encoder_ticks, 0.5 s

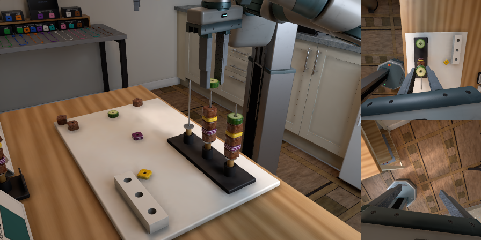R joints -19 128 24 123 -58 72 -130, 450 -368 294, 0 0 -100, -14 -99 0, 128. L joints 105 97 -84 113 -83 110 -44, 365 606 244, 0 0 -100, 88 47 0, 36. Torso joints 723. Base. Camera 591 1272 496, -20 -87 -46, -98 21 1
1835,3509,2323,3444,1387,2867,567,128,3241,3148,1091,3335,1100,3298,1544,36,723,0,0,2048

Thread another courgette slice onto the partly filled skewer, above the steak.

1835,3509,2323,3444,1387,2867,567,128,3208,3163,1059,3350,1077,3237,1537,35,723,0,0,2048
